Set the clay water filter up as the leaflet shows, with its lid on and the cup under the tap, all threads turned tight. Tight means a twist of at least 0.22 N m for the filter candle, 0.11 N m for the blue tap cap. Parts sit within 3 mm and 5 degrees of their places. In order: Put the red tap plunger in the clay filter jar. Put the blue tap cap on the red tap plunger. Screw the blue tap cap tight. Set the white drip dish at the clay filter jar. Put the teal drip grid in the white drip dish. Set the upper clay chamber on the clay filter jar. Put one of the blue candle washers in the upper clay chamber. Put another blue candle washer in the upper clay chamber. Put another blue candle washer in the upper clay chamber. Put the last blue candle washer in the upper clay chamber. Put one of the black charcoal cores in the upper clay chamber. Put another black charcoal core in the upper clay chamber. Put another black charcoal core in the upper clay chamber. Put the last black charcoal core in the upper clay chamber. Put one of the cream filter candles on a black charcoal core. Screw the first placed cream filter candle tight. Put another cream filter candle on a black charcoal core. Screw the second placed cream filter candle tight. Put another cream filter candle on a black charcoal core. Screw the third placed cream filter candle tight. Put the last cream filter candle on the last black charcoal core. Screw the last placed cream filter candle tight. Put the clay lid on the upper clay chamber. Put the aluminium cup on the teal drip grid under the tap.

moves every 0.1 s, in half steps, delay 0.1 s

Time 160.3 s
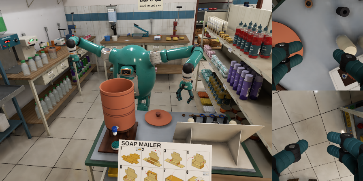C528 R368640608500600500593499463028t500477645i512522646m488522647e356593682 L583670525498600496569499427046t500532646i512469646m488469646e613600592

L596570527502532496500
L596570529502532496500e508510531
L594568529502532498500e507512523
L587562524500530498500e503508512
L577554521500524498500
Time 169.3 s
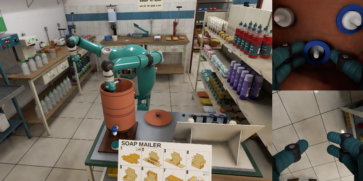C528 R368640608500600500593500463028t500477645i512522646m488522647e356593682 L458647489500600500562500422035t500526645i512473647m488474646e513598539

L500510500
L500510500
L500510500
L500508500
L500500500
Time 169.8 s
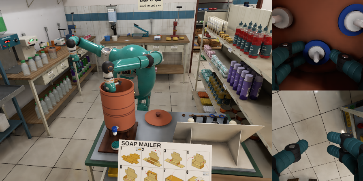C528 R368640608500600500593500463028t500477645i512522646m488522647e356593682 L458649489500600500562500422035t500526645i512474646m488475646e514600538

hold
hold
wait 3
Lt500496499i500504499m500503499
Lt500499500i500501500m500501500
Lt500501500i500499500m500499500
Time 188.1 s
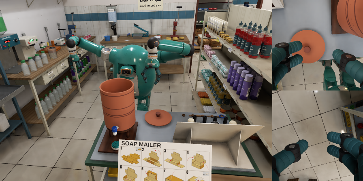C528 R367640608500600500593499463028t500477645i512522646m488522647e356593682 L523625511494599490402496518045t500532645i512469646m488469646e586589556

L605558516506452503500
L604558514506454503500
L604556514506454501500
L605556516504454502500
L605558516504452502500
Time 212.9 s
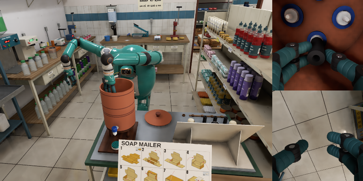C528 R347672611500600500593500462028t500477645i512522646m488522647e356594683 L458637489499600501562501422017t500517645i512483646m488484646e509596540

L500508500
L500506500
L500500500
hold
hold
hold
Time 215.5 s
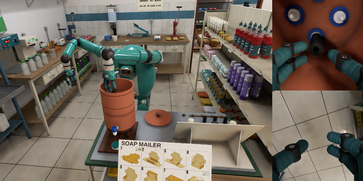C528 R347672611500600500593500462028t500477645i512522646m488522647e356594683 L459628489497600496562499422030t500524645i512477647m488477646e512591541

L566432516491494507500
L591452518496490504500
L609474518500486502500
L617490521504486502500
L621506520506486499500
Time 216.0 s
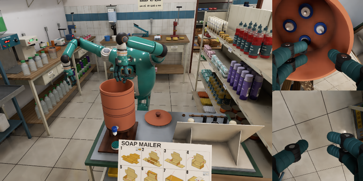C528 R347673611500600500593500462028t500477645i512522646m488522647e356594683 L479612494492599488569496427030t500524645i512477647m488477646e540583540

L619520518506484499500
L613534517506484499500
L609548518504486500500
L605560518504486500500
L605568516506484499500
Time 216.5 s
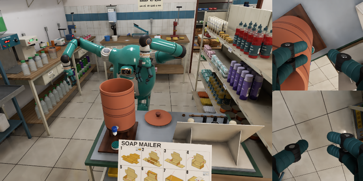C528 R347673611500600500593500462028t500477645i512522646m488522647e356594683 L511619499494599490578499438030t500524645i512477647m488477646e571588546

L605570516506484499500
L603568516504484500500
L603566516504486500500
L603568516504486500500
L601566517504484500500
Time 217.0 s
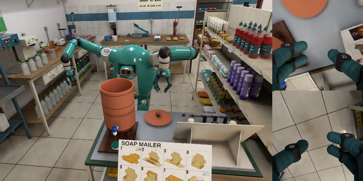C528 R347672611500600500593500462028t500477645i512522646m488522647e356594683 L540638505495600493587501450030t500524645i512477647m488477646e594595560

L603568516504484500500
L603568516504484498500
L603568516504484498500
L603566516502486500500
L603566516502486500500
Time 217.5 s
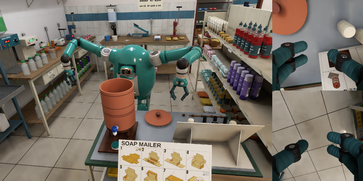C528 R347672611500600500593500462028t500477645i512522646m488522647e356594683 L569657510497600496593501464030t500524645i512477647m488477646e606596577

L605568516504484498500
L604570514504484498500
L602568514502484498500
L601566517502484498500
L594562515502486498500
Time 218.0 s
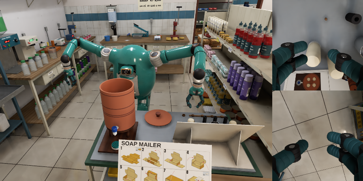C528 R347672611500600500593500462028t500477645i512522646m488522647e356594683 L598676514499600499598501478030t500524645i512477647m488477646e610596585

L582554513502488500500
L561542509500490500500
L539526506500494498500
L519512504
hold
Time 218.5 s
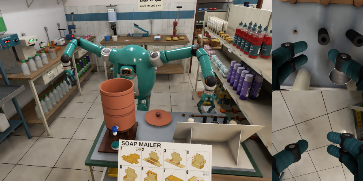C528 R348672611500600500593500462028t500477645i512522646m488522647e356594683 L618689518499600500599501488030t500524645i512477647m488477646e610597584

L500500500
hold
L500502500t500505500i500496500m500495500
L502510500i500495500
L504520502i500496500
L506536503500498500500
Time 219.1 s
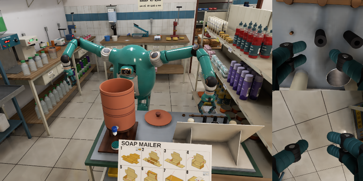C528 R347672611500600500593500462028t500477645i512522646m488522647e356594683 L619690518500600500599500488036t500528645i512474647m488474646e610598584

L508546503
L508546501
L504540502
L502528502
L502514500
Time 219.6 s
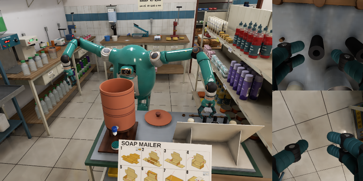C528 R348672611500600500593500462028t500477645i512522646m488522647e356594683 L621701519500600500599500489040t500529645i512472647m488472646e609602580

L502506500
L500502502
hold
hold
Lt500496500i500504500m500504500
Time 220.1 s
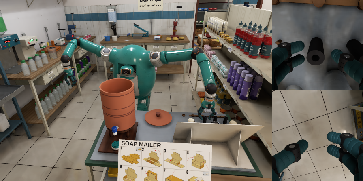C528 R347672611500600500593500462028t500477645i512522646m488522647e356594683 L621703519500600500599500489040t500529645i512472647m488472646e609602579

Lt500488500i500512500m500512500
Li500512500
Lt500494500i500504500m500504500
Lt500496499i500504499m500503499
Lt500494498i500505498m500505499
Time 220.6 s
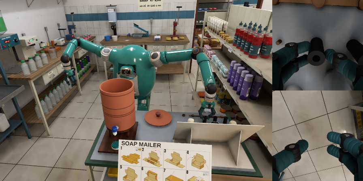C528 R347672611500600500593500462028t500477645i512522646m488522647e356594683 L621703519500600500599500489020t500519645i512481647m488482647e609602579

Li500506498
hold
Lt500495498m500504499
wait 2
L498490498
L492476499
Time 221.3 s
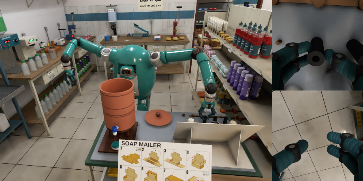C528 R347672611500600500593500462028t500477645i512522646m488522647e356594683 L621703519500600500599500489017t500517645i512483646m488483646e609602579

L475458495500496500500
L457444491500492500500
L436434487500490500500
L418428485500488500500
L408426485502486500500
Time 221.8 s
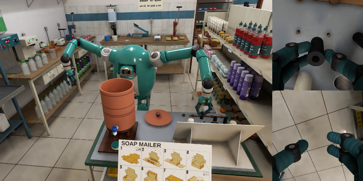C528 R347672611500600500593500462028t500477645i512522646m488522647e356594683 L614693517500600500600500493017t500517645i512483646m488483646e610598583

L405428483502486500500
L405428483502486500500
L405428483500486500500
L403428483500484502500
L403428483502484502500
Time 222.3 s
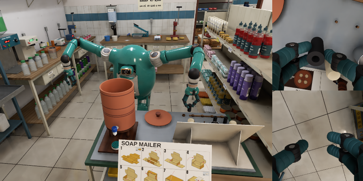C528 R347672611500600500593500462028t500477645i512522646m488522647e356594683 L585670512501600500600499508017t500517645i512483646m488483646e608597581

L405428483502486500500
L405426481500486500500
L405426483500484500500e463500440
L405428483502484500500e452492437
L403428481500486500500e444492436
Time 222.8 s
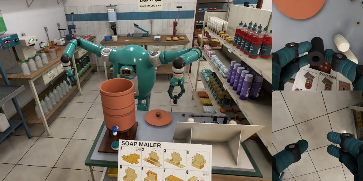C528 R348672611500600500593500462028t500477645i512522646m488522647e356594683 L559650507501600500597499523017t500517645i512483646m488483646e601598568

L405434483500486500500t500495499i500504499m500505498
L405424483500486502500
L405428483502486500500e421474445
L405430483500484500500t500496499m500503499e417452459
L403428483500484500500t500497499i500502500e412436474
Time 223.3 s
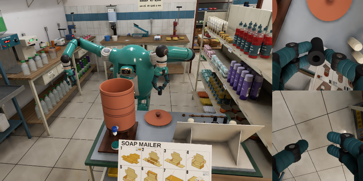C528 R348672611500600500593500462028t500477645i512522646m488522647e356594683 L532630502500600501593499536017t500517645i512483646m488484646e583594551

L403426483500486500500e404426485
L405432483500486500500e397426494
L403432481498486500500i500503499e390428505
L399444482498484500500e376436508
L393464480500484500500e364456512
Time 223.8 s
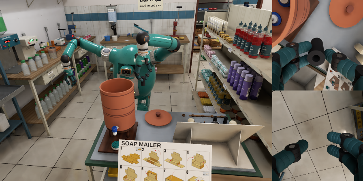C528 R347672611500600500593500462028t500477645i512522646m488522647e356594683 L506610497500600501587499549017t500518645i512483647m488484646e555575547

L395482476498486500500e362484508
L404508475498486500500t500496498
L419538477498488500500t500495498i500503499
L446560482498492500500t500494498i500504499m500504499
L468574488t500497499i500502499m500503499
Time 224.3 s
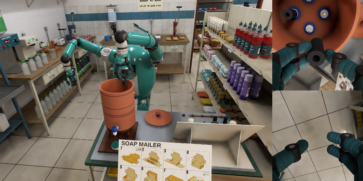C528 R347673611500600500593500462028t500477645i512522646m488522647e356594683 L480607491500600501580499560017t500518645i512483646m488484646e520574547

L489582491500498502500i500503499e517510490
L500578496t500497499e522494497
L504560498t500496499m500504499e516492500
L504538498t500495498i500504499e510498499
L502516500t500496499
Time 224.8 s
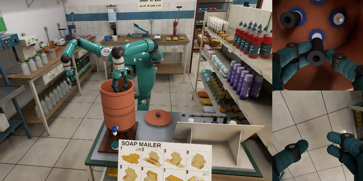C528 R348673611500600500593500462028t500477645i512522646m488522647e356594683 L475629488500600501578499562017t500518645i512483646m488484646e522576545

Li500502500m500503499
L500500500t500497499
hold
Li500503499
L500502500
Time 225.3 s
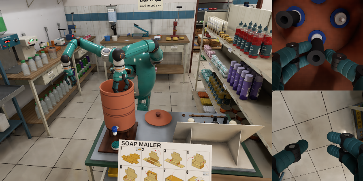C528 R347672611500600500593500462028t500477645i512522646m488522647e356594683 L475631488500600500578500562017t500518645i512483647m488484646e523576545

L500504498
L502506498
L500508498498500500500
L500510500
L500510500
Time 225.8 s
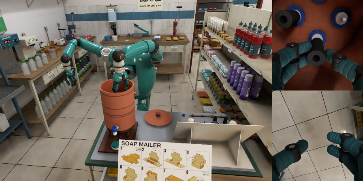C528 R347672611500600500593500462028t500477645i512522646m488522647e356594683 L475632488500600500578500562017t500518645i512483647m488484646e523576545

L502510500e498496502
L502510500
L500510500
L500512500
L500510500
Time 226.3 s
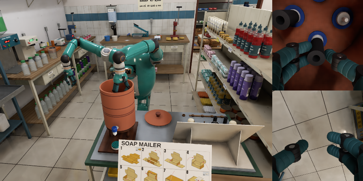C528 R347672611500600500593500462028t500477645i512522646m488522647e356594683 L475635488500600499579501562017t500518645i512483647m488484646e523576545

L500510500
L500510500
L500510500e494496503
L500508500e496498500
L500506500e500500500
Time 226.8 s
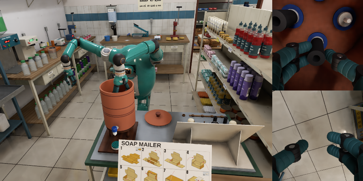C528 R348672611500600500593500462028t500477645i512522646m488522647e356594683 L475638488500600499578501562017t500518645i512483647m488484646e523576545

hold
L500498500t500496499
hold
hold
hold
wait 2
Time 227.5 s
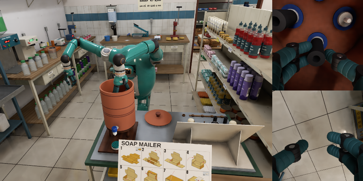C528 R347672611500600500593500462028t500477645i512522646m488522647e356594683 L475638488500600499579501562017t500518645i512483647m488484646e523576545

Lt500498499i500501499m500502499
Lt500500499i500501500m500501500
Lt500502500i500499500m500498500
Lt500503500i500497500m500497500
Lt500504500i500495500m500495500
Lt500505500i500494500m500495500
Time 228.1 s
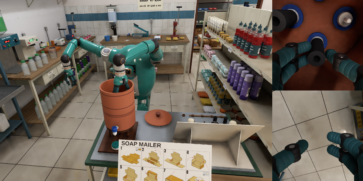C528 R347672611500600500593500462028t500477645i512522646m488522647e356594683 L475638488500600499579501562020t500520645i512482647m488482646e523576545

Lt500503500
Lm500497500
Lt500501500
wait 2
L500490500
L498476500
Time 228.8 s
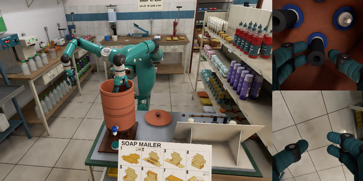C528 R347672611500600500593500462028t500477645i512522646m488522647e356594683 L475638488500600500579500562031t500525645i512476647m488477646e523576545

L496450502502500498500
L497428506
L507412511500506500500
L526412515500512500500
L556430516500522500500
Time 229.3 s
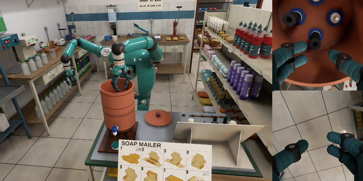C528 R347673611500600500593500462028t500477645i512522646m488522647e356594683 L476620490500600500580500559031t500525645i512476647m488477646e520573548

L584456516500532500500
L609482518500540500500
L617504519502544500500
L619526518502546500500
L615542517500546500500
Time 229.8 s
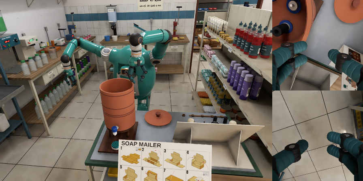C528 R348672611500600500593500462028t500477645i512522646m488522647e356594683 L502613495500600500596500529031t500525645i512476647m488477646e544564553

L611554515500546500500
L609558516500546498500e607538520
L609560516500546498500
L609562516500546500500
L607564516500546500500
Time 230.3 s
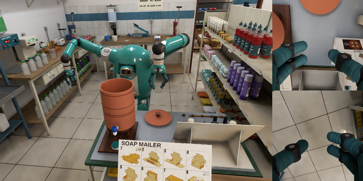C528 R347672611500600500593500462028t500477645i512522646m488522647e356594683 L533629499500600499599500484031t500525645i512476647m488477646e575572558

L609562516500546500500
L609562516502546500500
L609562516500546498500
L609562516500546498500
L607562516500546500500
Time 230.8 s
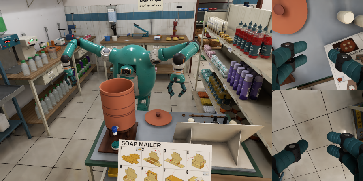C528 R347672611500600500593500462028t500477645i512522646m488522647e356594683 L563647504500600499583500443031t500525645i512476647m488477646e597586569

L607562516500548500500
L606562514500546498500
L608564514498546498500
L609562516498546500500
L607562516500546500500
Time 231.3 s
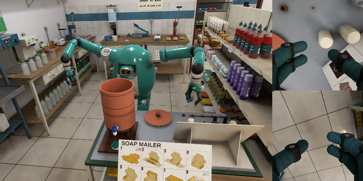C528 R347672611500600500593500462028t500477645i512522646m488522647e356594683 L593664509500600499550500414031t500525645i512476647m488477646e608597581

L606564514500548498500
L609564516500548498500
L607562516498546500500
L600558515498544500500
L586550512498538498500
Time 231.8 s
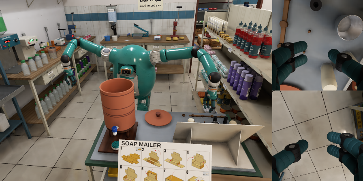C528 R347672611500600500593500462028t500477645i512522646m488522647e356594683 L623682514499600500508500400031t500525645i512476647m488477646e610600584

L563538507500528498500
L543526505500518498500
L520512502498510498500e501506494
L506504501e504504504
L500500502500500500500e502502502
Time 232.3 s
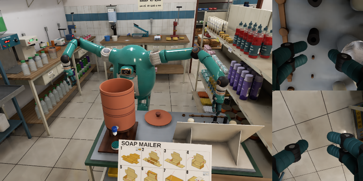C528 R347673611500600500593500462028t500477645i512522646m488522647e356594683 L636689516500600499489499401031t500525645i512476647m488477646e608601578

Le502500500
hold
hold
L502512502t500505500i500496500m500495500
L504524502
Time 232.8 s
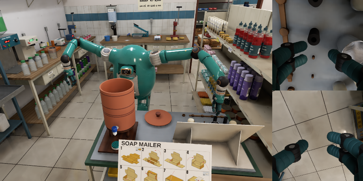C528 R347672611500600500593500462028t500477645i512522646m488522647e356594683 L636689516500600499489499401031t500525645i512476647m488477646e608601579

L504536504502500500500i500496500
L504546504
L506548503e496520482
L504542504
L502528504
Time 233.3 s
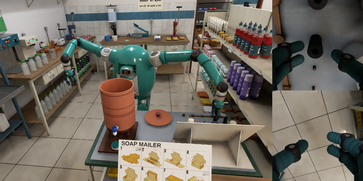C528 R347673611500600500593500462028t500477645i512522646m488522647e356594683 L638700517500600500489500401040t500529645i512472647m488472646e607604573

L500514500
L502506500
L500502500
hold
hold
Lt500497500i500504500m500504500
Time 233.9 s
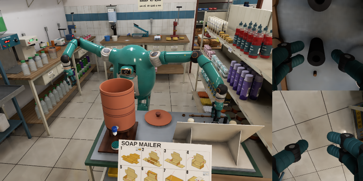C528 R347672611500600500593500462028t500477645i512522646m488522647e356594683 L638703517500600500489500401040t500529645i512472647m488472646e606606572

Lt500489500i500512500m500511500
Li500512500m500511500
Lt500489500i500511499m500511500
Lt500498500i500503499m500502500
Lt500495499i500504499m500504499
Lt500495498i500504499
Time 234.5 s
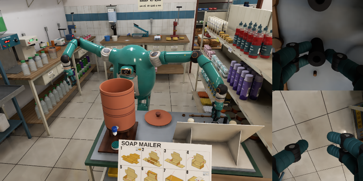C528 R347672611500600500593500462028t500477645i512522646m488522647e356594683 L638703517500600500489500401018t500519645i512483647m488483647e606606572

Lt500494498i500505499m500505499
Lt500494498i500505499
hold
Li500505498
hold
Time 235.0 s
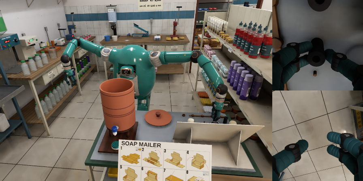C528 R347672611500600500593500462028t500477645i512522646m488522647e356594683 L638703517500600500489500401017t500518645i512484647m488483647e606606572

L498490500
L492478499500502500500
L476460499498504500500
L455446497498506500500
L431438498498510502500
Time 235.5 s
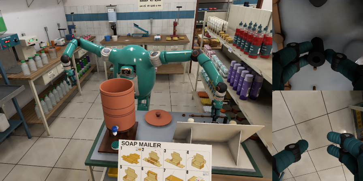C528 R348672611500600500593500462028t500477645i512522646m488522647e356594683 L635699517500600500487500401017t500518645i512484646m488484647e607603575

L413434498498512502500
L405432497496512502500
L403434495496512502500
L401434495496514504500
L399434496498514504500
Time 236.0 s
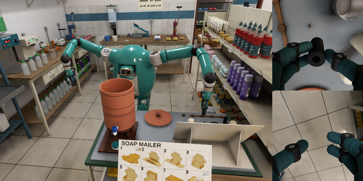C528 R347672611500600500593500462028t500477645i512522646m488522647e356594683 L612681515499600496477496403017t500518645i512484646m488484647e611598588

L401434497498514502500
L401434497496514502500
L401434495496514502500
L399436496496512502500
L401436495496512502500
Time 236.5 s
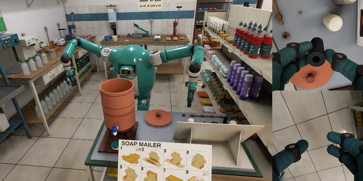C528 R347672611500600500593500462028t500477645i512522646m488522647e356594683 L584662514496600493465492407017t500518645i512484646m488484647e611596588

L401434495496514502500
L401434497496514502500
L401436497496514502500
L399436496496514502500e464484446
L401434495496514502500e457478445
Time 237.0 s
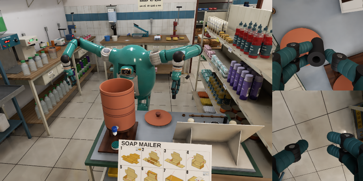C528 R348672611500600500593500462028t500477645i512522646m488522647e356594683 L557644512493599489453487412017t500518645i512484646m488484647e606594577

L401432495496512500500e451472445
L401436497496512500500i500504499m500505498e445474442
L401434495494514503500e441472446
L401436495496514502500
L401434495496512500500
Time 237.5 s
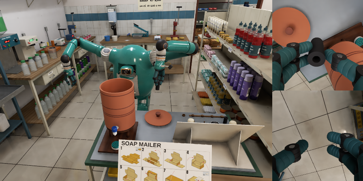C528 R347672611500600500593500462028t500477645i512522646m488522647e356594683 L529626511491599486443483420016t500518645i512484646m488484646e592587562

L401436495494512501500t500496499i500503499m500503499
L399438496494514501500
L399442496494514501500e414462472
L395454496494514501500
L393470496494512501500
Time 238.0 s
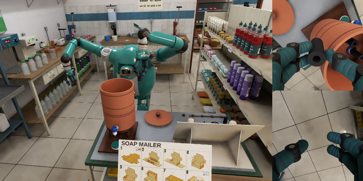C528 R347673611500600500593500462028t500477645i512522646m488522647e356594683 L500608509488598483433480428017t500518645i512484646m488484646e569578550

L389486495494512501500
L388504493494514501500
L401522493498512498500
L417538494504508496500t500495498i500504499m500504499
L441558493509506493500m500503499
